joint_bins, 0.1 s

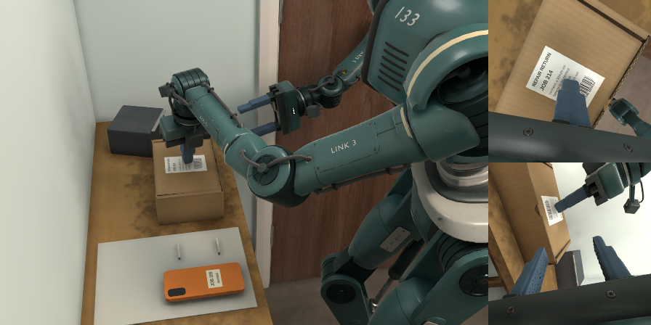R joints -26 59 -28 126 -76 -26 25, 372 -212 894, 91 38 -19, 19 3 98, 60. L joints 53 -8 -62 62 44 -82 -5, 498 -122 855, 11 -24 -97, -89 -46 1, 0. Torso joints 432. Base. Camera 322 872 1571, 4 -81 -59, -100 -5 0

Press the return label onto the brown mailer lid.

128 128 128 128 128 128 128 139 126 128 126 132 127 128 132 0 128 128 128 128
